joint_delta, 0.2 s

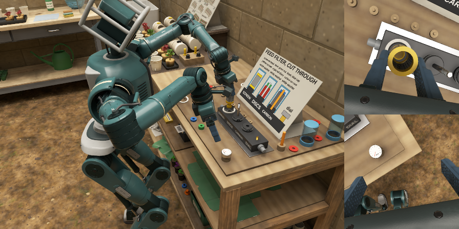R joints 140 66 -120 126 -82 81 56, 405 -267 238, 34 0 -94, 1 -100 0, 110. L joints 114 25 -111 98 -90 80 99, 512 117 167, 30 17 -94, 47 -88 -1, 37. Torso joints 335. Base. Camera 306 -1074 834, -5 83 -55, 100 3 -4

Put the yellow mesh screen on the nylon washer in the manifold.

L494501496506493495507494 B500500500
